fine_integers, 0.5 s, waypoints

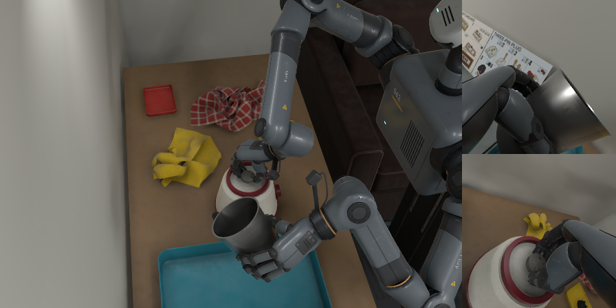R 515 -42 158, 0 -1 -100, 69 -72 1, 25, tips 16 26 123, 26 69 125, 6 66 124, -14 43 56. L 589 243 310, 61 -49 -62, -62 -78 1, 90, tips 16 24 117, 27 -83 125, 6 -82 126, -16 -83 122. Camera 768 745 1241, -16 -62 -77, -97 24 1
51538,-4176,15833,29061,11703,-110,2523,1570,2588,12309,2553,6908,12480,560,6615,12407,-1355,4270,5627,58914,24330,31032,24492,-8492,11788,9011,1588,2422,11698,2681,-8276,12519,560,-8202,12598,-1583,-8321,12155

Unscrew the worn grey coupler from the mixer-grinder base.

51746,-4024,16121,19424,24606,7,1006,2051,4883,11608,2456,5436,12051,560,5623,12006,-1341,4244,5661,58849,24413,31128,24479,-8450,11804,7567,1583,75,12471,2481,-5675,12018,560,-6579,12196,-1681,-7715,12092
